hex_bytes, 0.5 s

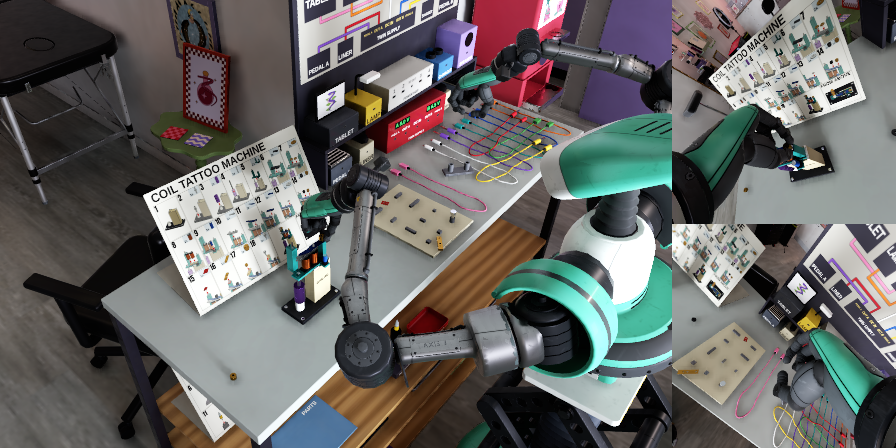R 319 751 1291, 0 100 -1, -86 0 50, 5, tips 18 33 106, 18 62 108, 7 43 74, -10 40 66, -21 39 60. L -30 866 990, -3 100 2, 85 4 -52, 0, tips 12 -36 125, 23 -53 124, 6 -44 72, -10 -40 65, -21 -40 58. Base. Camera 1950, 0 65 76, 100 0 0

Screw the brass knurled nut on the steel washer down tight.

800800800800800800F3E800800800800800800800800800800800800800800800800800800800800800F7A7CF8BA816820758821800800800800800800800800800800800800
